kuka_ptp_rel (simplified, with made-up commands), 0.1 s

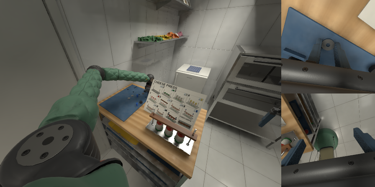R joints 92 53 -81 119 -84 99 -114, 670 -213 1200, 0 0 -100, 0 -100 0, 110. L joints 87 61 -105 81 -89 72 -47, 831 573 920, 0 0 -100, -92 -38 0, 27. Torso joints 763. Base. Head 42 34. Camera 130 61 1540, 61 55 -57, 67 -74 -1

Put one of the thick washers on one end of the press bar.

L: PTP_REL {A1 0.41, A2 0.22, A3 0.19, A4 0.35, A5 0.01, A6 0.56, A7 0.10}
L: GRIP(21.6)
